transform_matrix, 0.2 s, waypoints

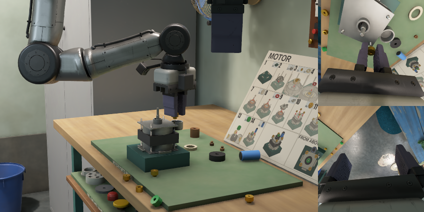R 419 -300 361, 0 0 -100, 0 -100 0, 94. L 314 185 150, 0 0 -100, 67 75 0, 16. Base. Camera 400 -1014 418, -10 97 -21, 99 10 0
right matrix: 1.000 -0.001 0.000 0.419 -0.001 -1.000 0.000 -0.300 0.000 0.000 -1.000 0.361; gripper: 0.094
left matrix: -0.746 0.666 0.001 0.314 0.666 0.746 -0.001 0.185 -0.001 0.000 -1.000 0.150; gripper: 0.016
base: 0.000 0.000 0.000

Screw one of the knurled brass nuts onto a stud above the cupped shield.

right matrix: 1.000 -0.001 0.001 0.419 -0.001 -1.000 0.000 -0.299 0.001 0.000 -1.000 0.360
left matrix: -0.748 0.664 0.003 0.314 0.664 0.748 0.001 0.185 -0.002 0.002 -1.000 0.143; gripper: 0.009
